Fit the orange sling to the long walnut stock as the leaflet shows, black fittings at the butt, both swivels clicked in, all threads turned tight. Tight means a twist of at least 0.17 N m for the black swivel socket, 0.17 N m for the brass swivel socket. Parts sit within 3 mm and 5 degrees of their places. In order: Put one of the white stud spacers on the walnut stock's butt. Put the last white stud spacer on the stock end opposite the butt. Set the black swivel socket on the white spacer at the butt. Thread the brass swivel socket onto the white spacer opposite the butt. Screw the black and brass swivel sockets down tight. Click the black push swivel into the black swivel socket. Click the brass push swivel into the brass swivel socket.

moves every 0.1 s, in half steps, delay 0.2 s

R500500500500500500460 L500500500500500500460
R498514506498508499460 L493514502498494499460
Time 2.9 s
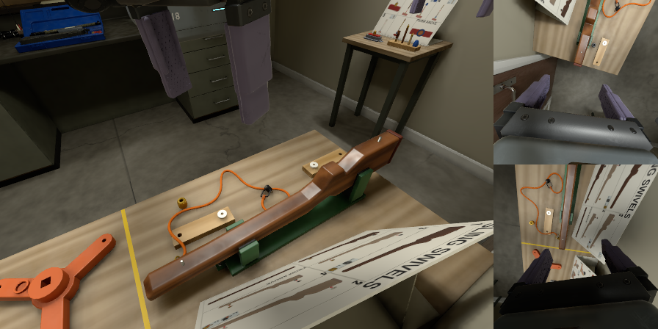C543 R490528300508600501579494438094e428460350 L586527370498599490442507581094e570457451

R493538515497522498460e454502484 L482538504496484499460
R490564525498536496500e435514472 L468564508494472501500
R490582535496548492464 L460584509492464501461
R488590539496554489500 L454594510490460503500
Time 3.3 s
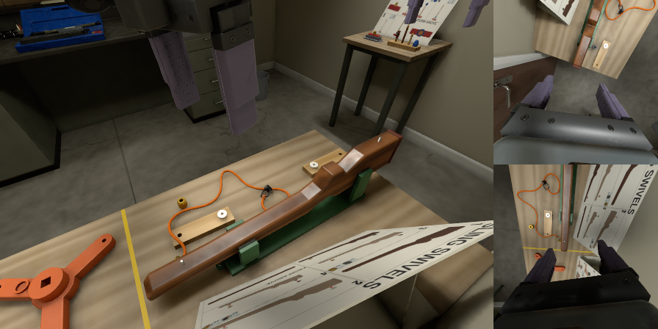C543 R489536303509600498568492427065e420462347 L582535371500599488433509573068e575461454

R486592540496556489500 L453596511490458503500
R486594540499556489500 L454594510488458503500
R486594540500554487500 L456594511488460503500
R486594540498554486500 L456596511489460504500e518540496
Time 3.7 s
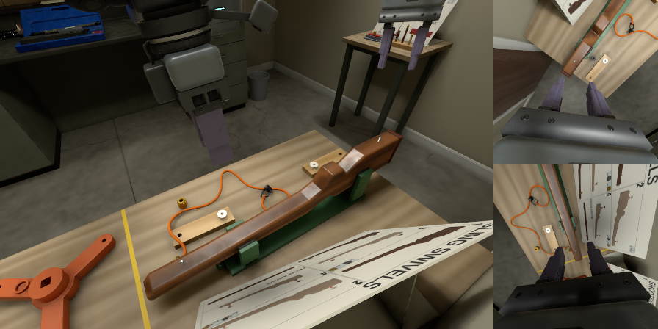C543 R486557312515598490531486406044e406473338 L572556373504598480413513548044e583472458

R488594539500556484500 L454596510488460506500e513540487
R486594540501556483500 L453594511487460507500e516560482
R486594540501554483500 L453594511487460507500e517572478
R486594540501552483500 L454594510487460507500
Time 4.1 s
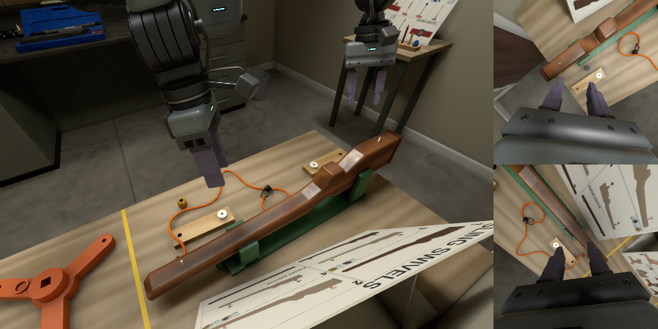C543 R483575319519597483493485401044e401483335 L563575375507596474403513522044e585479456

R486594540502552481500 L454594510487460507500
R486592540503552480500 L456594511485460509500
R486592537503552480500 L456594511485462509500
R489580534504544482500 L461582510488468509500e493558467
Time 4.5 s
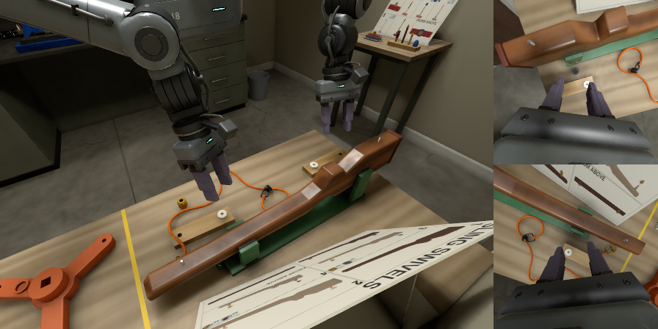C543 R480596328524594476452490413044e399496331 L553596377511594467401508489044e588493450

R490558525504532485500 L471560508489476507500e493540477
R496534515500520490500 L484536505493484505500e497526485
R498514506501508496500 Le501514496
hold
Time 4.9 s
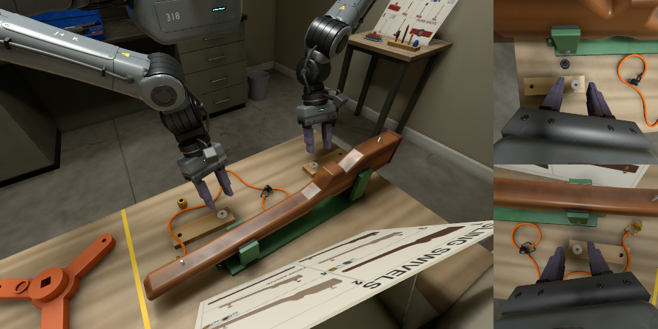C543 R478612335528591470428499431044e398510330 L545612379514591462406501467044e587506443

hold
R500502500 L498502499
R501514498 L500514497
R500526497 L501526496
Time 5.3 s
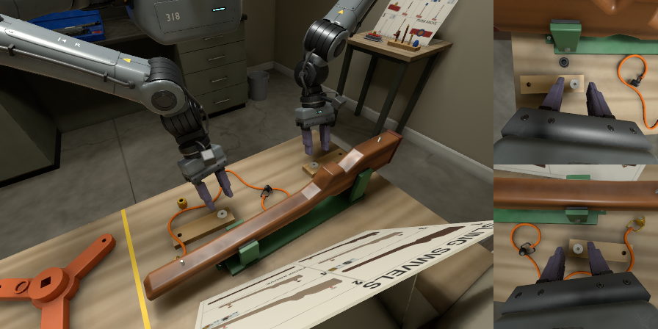C543 R478613335528591470427500432044e398511330 L545613379514591462406500466044e587508443

R500530497 L501530496
R501530496 L500530497
R502528497 L501528496
R502524497 L501526496e500524500
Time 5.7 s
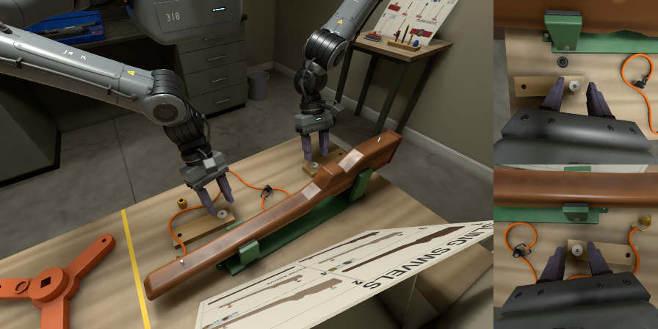C543 R478618335528591470427500432044e399514330 L545618378514591462406500466044e586511442

R502524497 L501524496e502526504
R504522495 L501522496e502528507
L502512497
R500504500
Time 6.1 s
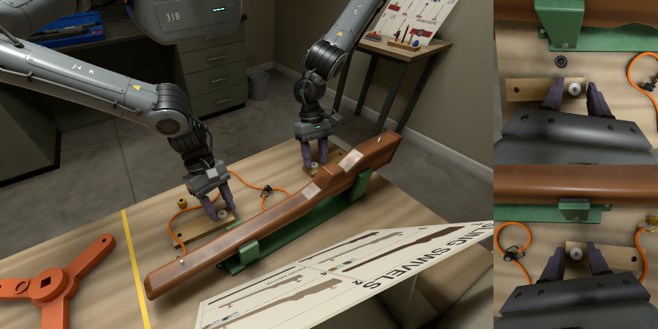C543 R479625334528591470427500432044e400519331 L545625377514591462406500466044e586518442

hold
hold
R500498500500500500460 L500500500500500500460
R500498500500500500460 L500500500500500500460
R501500498500500500460 L500500500500500500460
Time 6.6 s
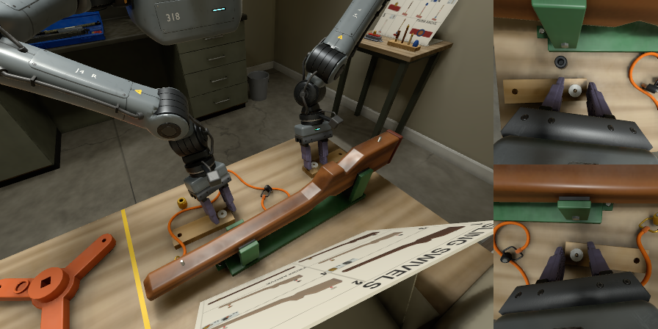C543 R479625334528591470427500432044e400519331 L545625377514591462406500466044e586518442

L498500499500500500463
R500500500
R499500502500500500463 L500500500
hold
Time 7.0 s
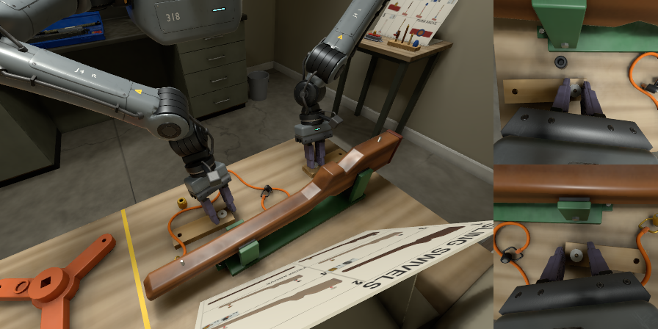C543 R479625333528591470427500432030e400519331 L545625377514591462406500466023e586518442

R500500500
hold
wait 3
R500486500 L500488500
R500472500 L500472500
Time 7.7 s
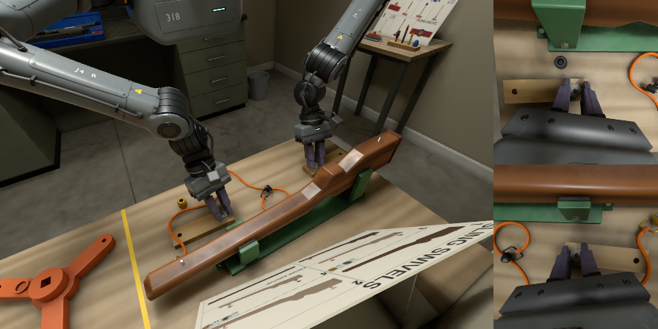C543 R479625334528591470427500432022e400519331 L545625377514591462406500466023e586518442

R496460492e491470498 L504458498
R491452483 L511448499
R479450458 L528438499
R468452440 L545432497
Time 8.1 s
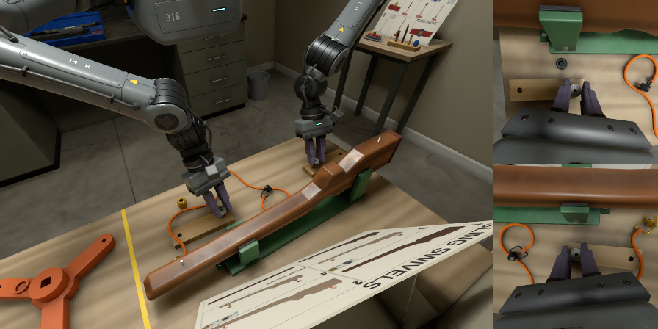C543 R478618332528591470427500432022e397513330 L546618377514591462406500466023e587513444

R464452429500502500500 L554428496e516450545
R464452426 L554426496
R464452429 L556428493
R463454428 L558432484
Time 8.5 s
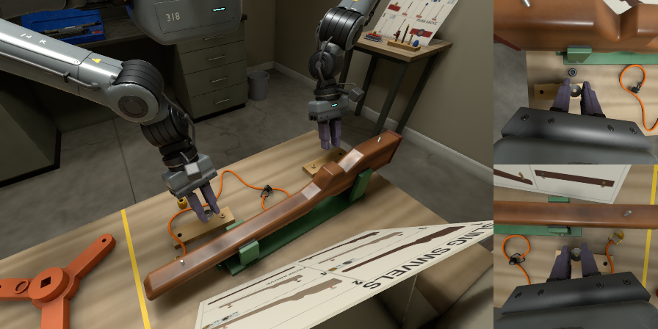C543 R472608321528591470426500432022e388508331 L554605377514591462406500466023e590505452

R463468428e466482511 L559440470
R466488433e478488508 L558450459
R479516458e494508501 L549464460
R491536485499502502500e505518497 L536480467
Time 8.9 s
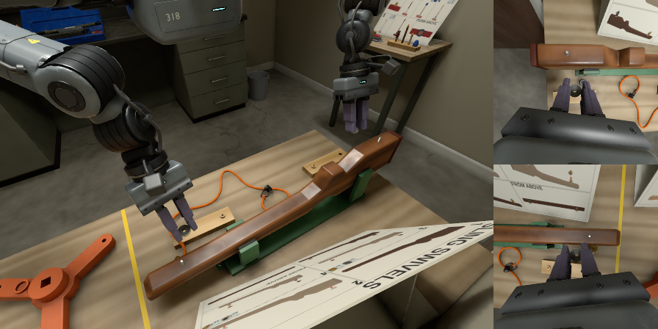C543 R464599305528591470426500432022e378503334 L567589373514591462406500466023e592498460

R497528498 L518490481
R500510500
hold
hold
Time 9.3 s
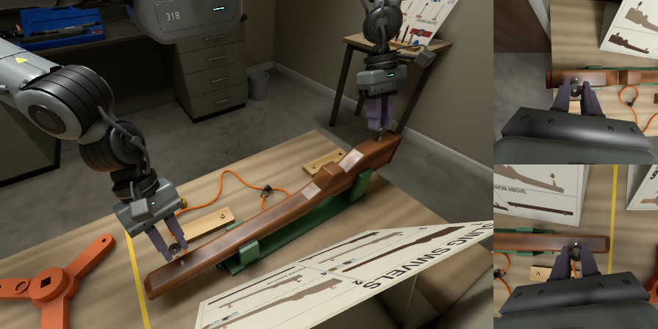C543 R462604299527591469426500433022e378505334 L575584366514591462406500466023e591496458

L503500500
R502500497 L504502495
R506502492 L502504491
R507504491 L501504488
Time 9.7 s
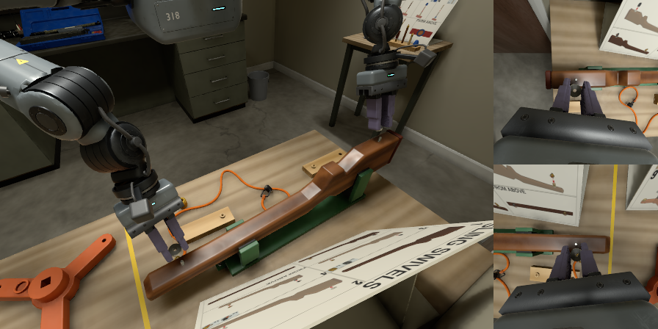C543 R462604299527591469426500433022e378505334 L575584366514591462406500466023e591496458

R506504492500500497500 L503502490
R508504493 L505502491
R506504492 L503504490
R506502492 L503504490
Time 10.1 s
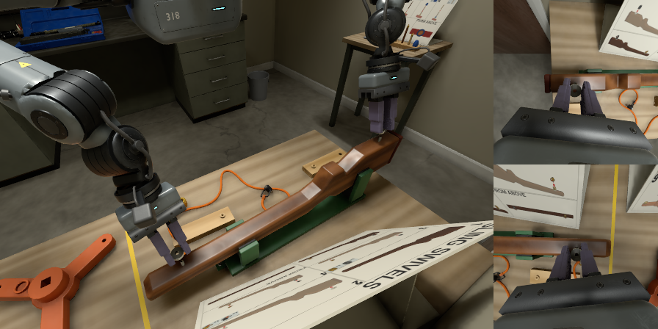C543 R463605297528591469426500433022e380506333 L576585364514591462406500466023e590496456

R505506494 L503506492
R504508495 L502508494
R502510497 L501510496
R501510498 L500510497
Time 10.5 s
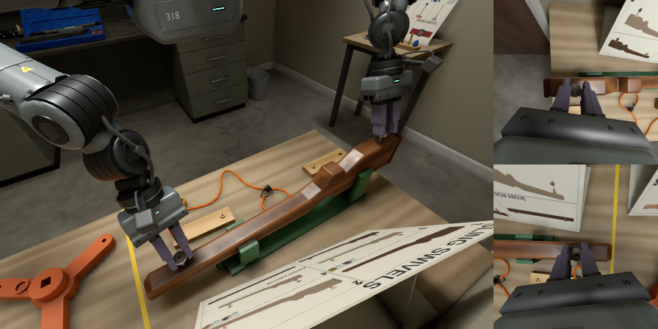C543 R464606296528591469426500433022e381507333 L577586362514591462406500466023e590497454

R500512500 L500510500
R500512500 L500510500
R500510500 L500512500
R500510500 L500512500
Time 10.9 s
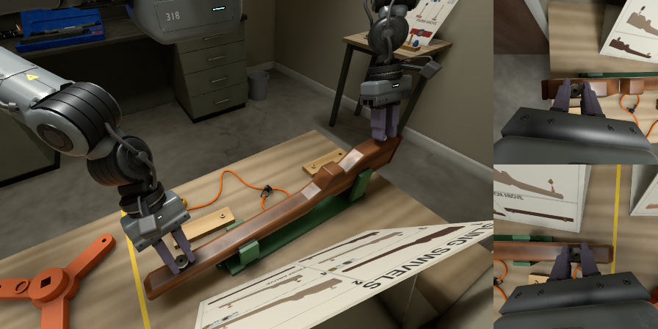C543 R465608295528591469426500433022e382508333 L577588362514591462406500466023e590498453

L500508500
R500502500
hold
hold
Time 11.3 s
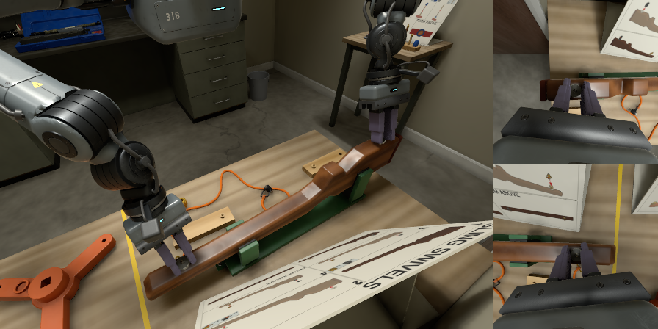C543 R465610295528591469426500433022e382509333 L577590361514591462406500466023e590499453

R500500500500500500522 L500500500500500500521
hold
hold
hold
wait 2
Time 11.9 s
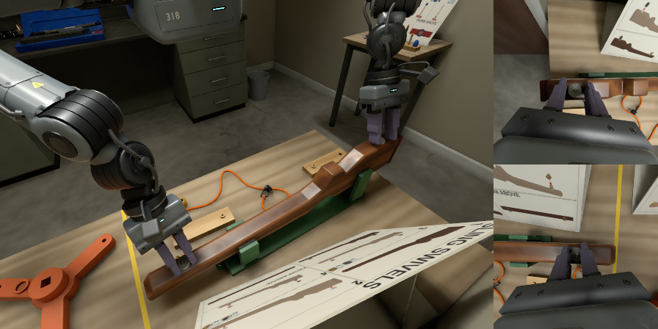C543 R465610295528591469426500433025e382509333 L577590361514591462406500466044e590499453

hold
hold
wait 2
R498484503502500501500 L499486504
R493468509505500504500 L497474508498498499500
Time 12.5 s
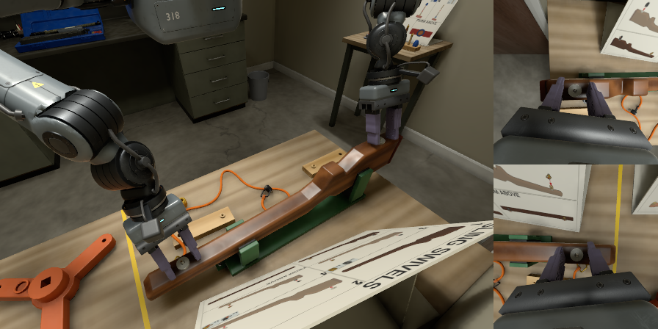C543 R465610295528591469426500433044e382509333 L577590361514591462406500466044e590499453

R487470533508500506500 L488476516497494498500
R480484561511500509500e492478504 L475490526497492498500
R474498586511500511500 L459514539497490498500e503500510
R471506599513502513500 L449536546494488498500e502508501
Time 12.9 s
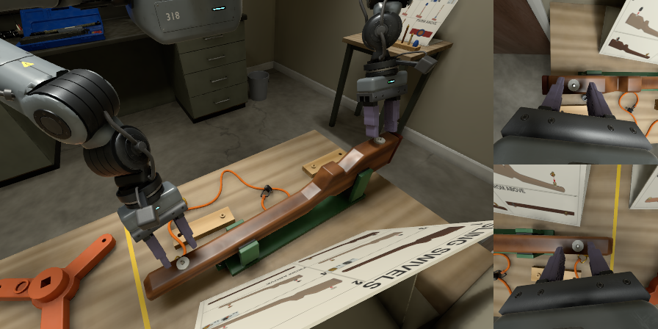C543 R462605303524594474426501433044e380505333 L574586365517590461407501462044e590498456

R469510605516502512500 L447552542494488498500
R469512605516500512500 L450564535495488496500
R469512605515500514500 L458572518494488495500
R472516605515502514500 L469582504492488497500
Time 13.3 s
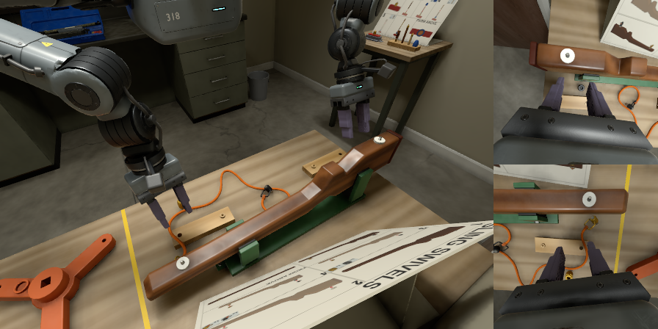C543 R455606325515598484425501434044e379504334 L563596374522588459411501454044e590502454

R474538592517502514500 L478584496494488498500
R478558574519502515500 L483578492494490498500e482548461
R486560545516500512500 L487562490494492498500
R496550518509500507500e532518492 L492542494496494499500
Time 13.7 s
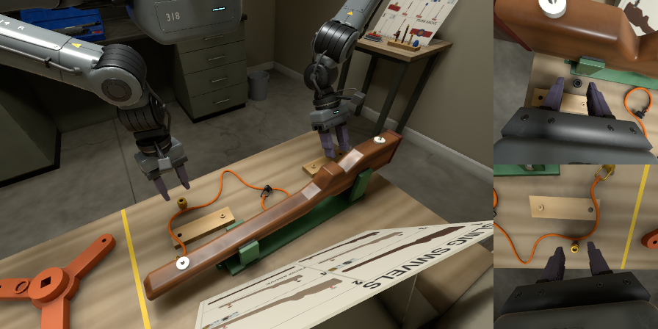C543 R449612344506600494424500435044e381506333 L557613374528586457415501447044e588511446

R499528504e517512498 L494522498
R500508500e503504500
hold
hold
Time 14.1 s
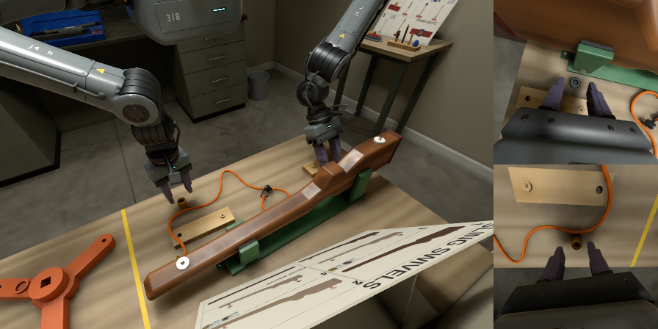C543 R448621348501600500424500435044e388511332 L556621373530585456417500444044e586518442

hold
hold
R500514500 L504514495500500500496
R498528499502500501500 L506528492
R498532499 L504530495
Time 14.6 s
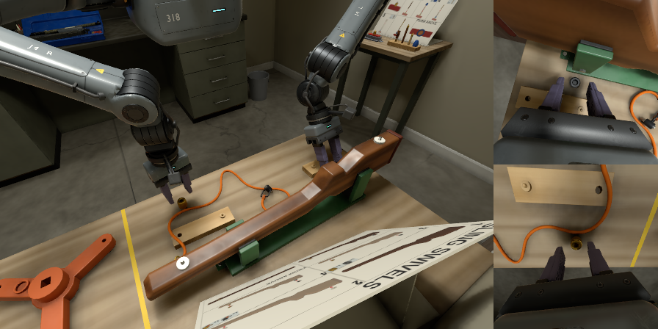C543 R448621348501600500424500435044e388511332 L556620373530585456417500444044e586518442

R500528500 L502526494
R502526501 L504524495
R500524500 L504522495
R500514500 L502514497
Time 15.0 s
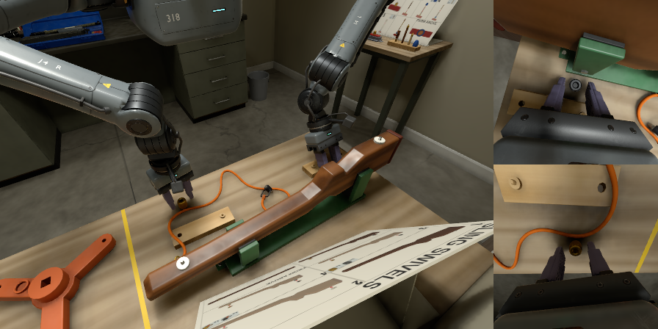C543 R447627347500600501424500435044e389515331 L557626371530585456417500444040e585521440

hold
hold
hold
R500500500500500500460 L500500500500500500460
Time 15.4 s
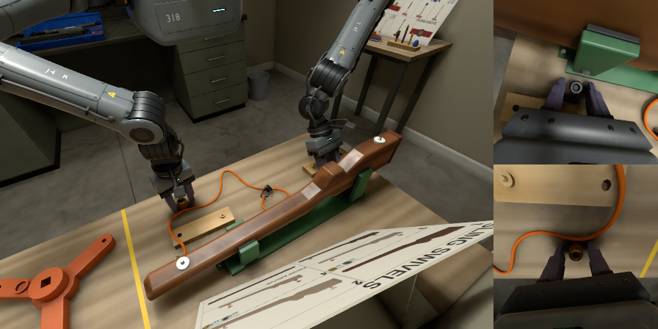C543 R447631347500600501424500435044e390517331 L557630370530585456417500444040e584523440

R500500500500500500460
R500500500500500500460
hold
R500500500500500500470
hold
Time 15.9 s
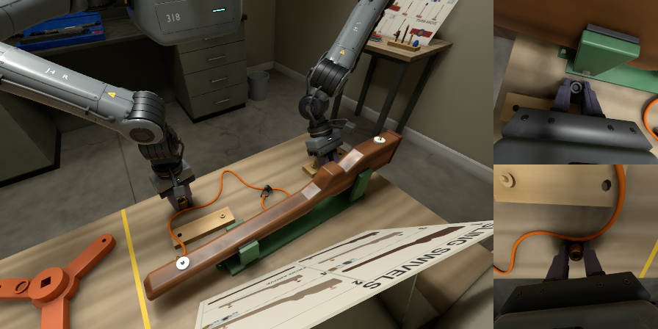C543 R447631347500600501424500435024e390517331 L557630370530585456417500444023e584523440

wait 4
R500488500 L500490500
R500476500 L500482500e501484498
R500468500500496500500 L500478500
R501464496499490502500 L501478498
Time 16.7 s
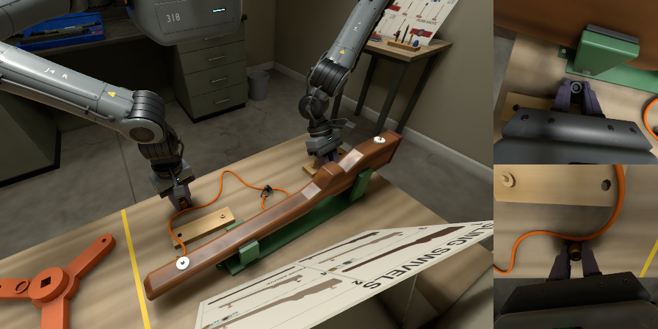C543 R447629348500600501424501435024e389515331 L557628370530585456417500444023e585521440

R504460482500480500500 L500474500
R509454466500468500500 L502466501
R512454446500460500500 L504458501
R516456431500458500500 L509452505
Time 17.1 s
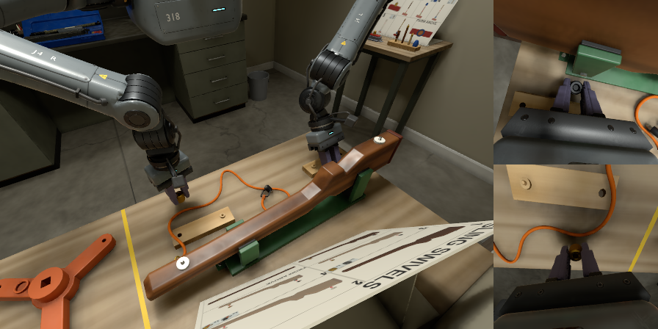C543 R448621345500600500432500426024e388509331 L557623371530585456417500444023e586518441

R516456424500456500500e510462500 L513444510
R518456422499456502500 L516440512
R518456422499456502500 L517438514
R518458425500454500500 L517438514
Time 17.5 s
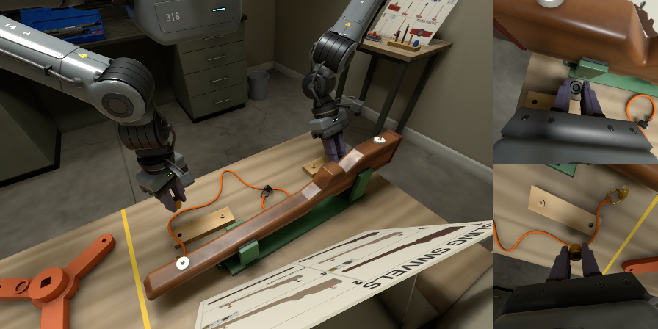C543 R452610330500600500460500408024e390501332 L559611372530585456417500444023e588511446

R516456424500454500500 L517436511
R518456422500456500500 L518438509e507460531
R519458421498454499500 L524440501
R518464425498452499500e534490499 L529442489
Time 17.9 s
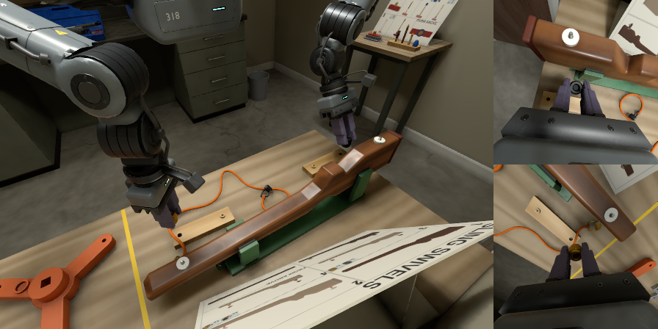C543 R456601312500600500494500400024e395495332 L563597375530585456417500444023e590503454

R514492437499448502500e538504497 L530452478
R511522450499446502500e535524494 L532462469
R507540472500456500500e522532494 L527474473
R500542490500470500500e511528496 L517484478
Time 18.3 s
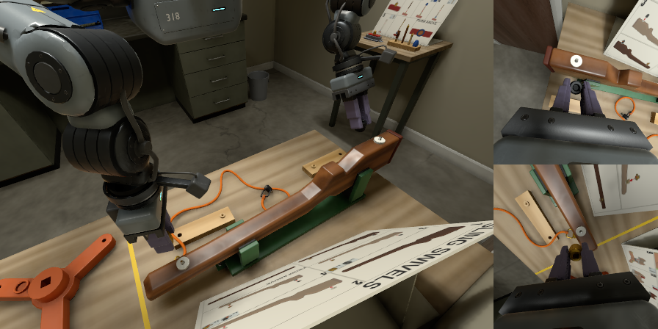C543 R459597297500600500532500405024e403496331 L569585372530585456417500444023e591497457

R498526499e504514498 L509492489
R500506500498496499500
hold
R500500500
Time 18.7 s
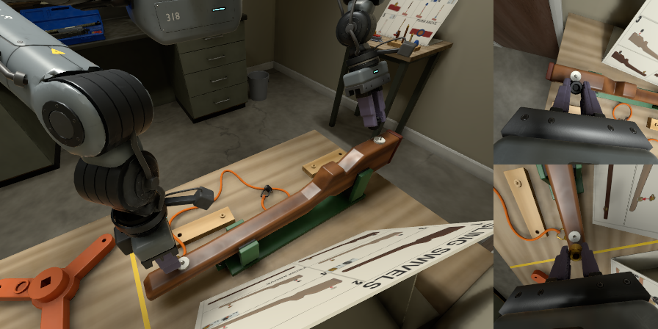C543 R460603295500600500549500413024e404500331 L573582368530585456417500444023e590496456

hold
R503502502 L502502497
R506502505 L503504492
R508504503 L506504489
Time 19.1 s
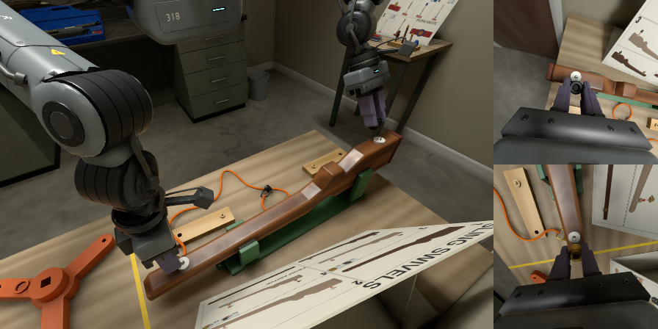C543 R460604295500600500549500413024e404500331 L573582368530585456417500444023e590497456

R508504503 L507502491
R508502503 L506502492
R508502503 L506504492
R506504502 L505504491
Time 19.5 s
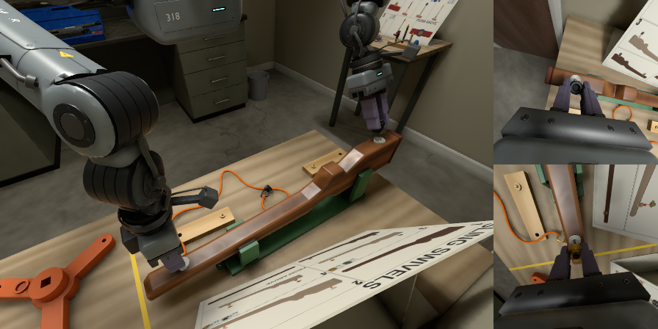C543 R462604296500600500549500413024e405501331 L574583366530585456417500444023e590497455

R506504502 L505502491
R503504502 L506504492
R503506502 L506506492
R502508501 L503506492
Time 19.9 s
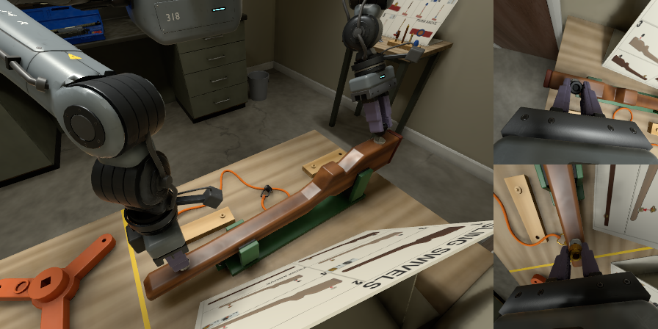C543 R463605297500600500549500413024e406501331 L576584364530585456417500444023e590498454

R502508501 L502508497
R500508500 L501510498
R500508500 L500510500
R500506500 L500506500
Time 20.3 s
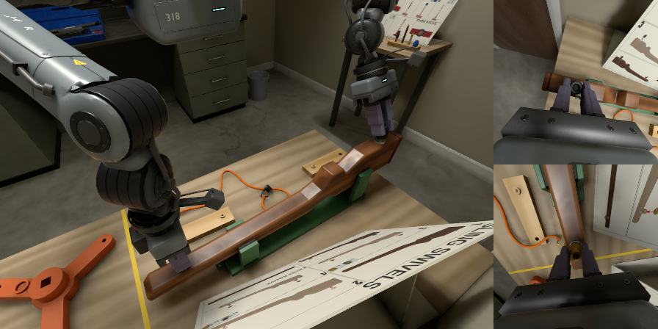C543 R463607297500600500549500413024e407502330 L576586363530585456417500444023e590499453

L500502500
hold
hold
L500502500500500500521
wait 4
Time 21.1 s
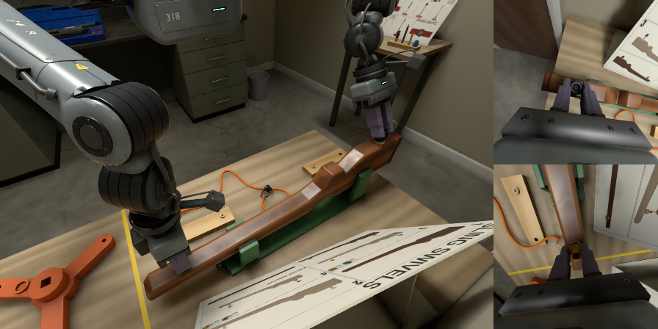C543 R463608297500600500549500413024e407503330 L576587363530585456417500444023e590499453

hold
hold
hold
L500500500507496508500
L500502500522490520500
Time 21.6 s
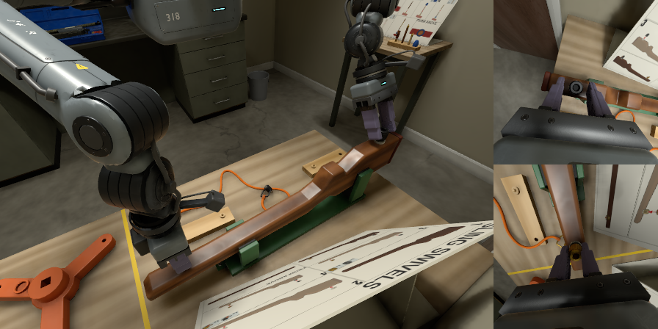C543 R463608297500600500549500413024e407503330 L576587363530585456417500444044e590499453

L500502500532480530500
L499502502533466536500
L499504504533452536500e471494439
L498504503534436534500e460482428
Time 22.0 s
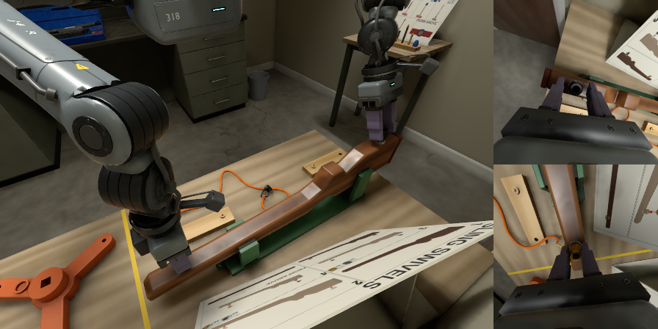C543 R463608297500600500549500413024e407503330 L576587363520593471422497437044e588498448

L498500503528422529500e463480440
L499498502513412515500
L500502503503406502500e495502491
L499502502501406498500e497494498
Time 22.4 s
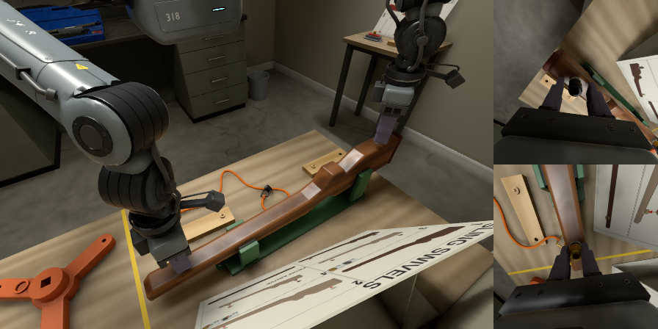C543 R463608297500600500549500413024e407503330 L576588363500600499470499405044e581496434

L500500500500406500500e498496499
L500500500500404500500e500500500
L502500501500404500500
L500500500500404500500e500500500
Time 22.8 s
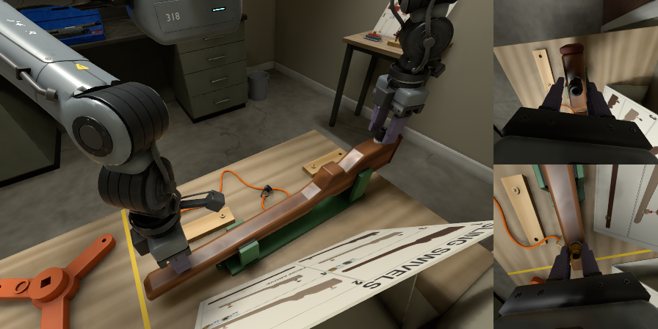C543 R463608297500600500549500413024e407503330 L576588364500600500541500409044e580495433

L502502501500404500500
L500500500500406500500e498496499
L502500501500406500500e498494499
L500498500500404500500e498496499
